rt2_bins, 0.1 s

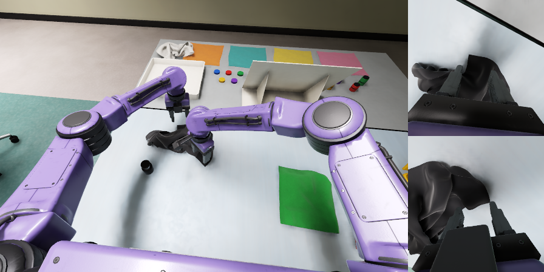R 483 55 50, 0 -1 -100, -70 -71 1, 55. L 645 166 75, -1 0 -100, 21 -98 0, 54. Base. Head 6 54. Camera 123 7 684, 58 6 -81, 10 -100 0

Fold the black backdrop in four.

0 128 128 128 128 128 128 105 128 128 128 128 128 128 110 128 128 128 128 128
